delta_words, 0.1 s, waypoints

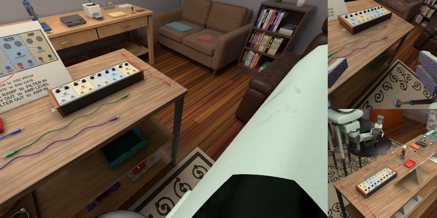R -314 234 70, 22 51 83, 97 -20 -13, 120. Base. Head -45 46. Camera 1321, 0 72 69, 100 0 0

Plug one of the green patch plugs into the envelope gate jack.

R right 0 tipaway 0 B496502484
